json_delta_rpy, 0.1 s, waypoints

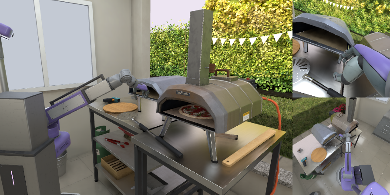R 179 -611 216, 39 6 -92, 59 -78 20, 44, tips 15 18 122, 21 77 123, 4 77 123, -12 79 120, -28 79 107. Camera -1055 -758 503, 97 8 -23, 8 -100 0

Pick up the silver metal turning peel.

{"arm": {"position": {"x": -31.5, "y": -12.4, "z": -37.9}, "rotation": {"roll": 4.2, "pitch": 3.4, "yaw": -0.9}, "grip": 0.49, "thumb": {"thumb_x": 0.0, "thumb_y": -0.1, "thumb_z": 0.0}, "index": {"index_x": 0.0, "index_y": -0.3, "index_z": -0.1}, "middle": {"middle_x": 0.0, "middle_y": -0.2, "middle_z": 0.2}, "ring": {"ring_x": 0.0, "ring_y": -0.2, "ring_z": 0.0}, "little": {"little_x": 0.0, "little_y": 0.0, "little_z": 0.3}}}
